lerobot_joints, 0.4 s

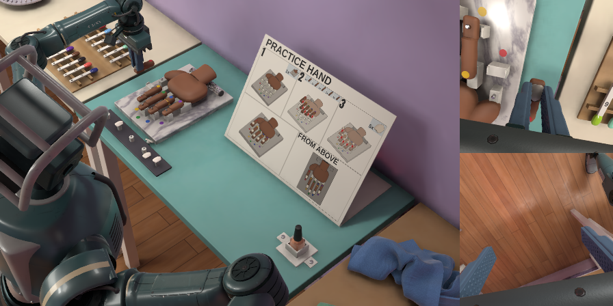R joints 117 28 68 110 65 90 38, 58 -589 950, 0 0 -100, 0 100 0, 110. L joints 98 86 -90 79 -91 99 -172, 383 594 864, -1 0 -100, -26 97 1, 14. Torso joints 250. Base. Camera 32 -912 2045, 27 65 -72, 91 -41 -3
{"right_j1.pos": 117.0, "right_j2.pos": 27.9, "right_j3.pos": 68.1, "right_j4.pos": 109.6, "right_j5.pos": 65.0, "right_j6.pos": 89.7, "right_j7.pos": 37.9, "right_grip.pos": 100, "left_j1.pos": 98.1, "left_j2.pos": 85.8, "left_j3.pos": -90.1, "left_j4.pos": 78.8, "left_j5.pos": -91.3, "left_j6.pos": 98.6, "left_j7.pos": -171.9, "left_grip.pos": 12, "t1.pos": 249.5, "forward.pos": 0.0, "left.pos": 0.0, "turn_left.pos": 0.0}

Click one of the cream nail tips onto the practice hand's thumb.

{"right_j1.pos": 116.9, "right_j2.pos": 27.9, "right_j3.pos": 68.1, "right_j4.pos": 109.6, "right_j5.pos": 65.0, "right_j6.pos": 89.7, "right_j7.pos": 37.9, "right_grip.pos": 100, "left_j1.pos": 96.1, "left_j2.pos": 86.6, "left_j3.pos": -91.0, "left_j4.pos": 78.7, "left_j5.pos": -91.3, "left_j6.pos": 95.3, "left_j7.pos": -172.5, "left_grip.pos": 7, "t1.pos": 249.6, "forward.pos": -0.2, "left.pos": 0.2, "turn_left.pos": 0.0}
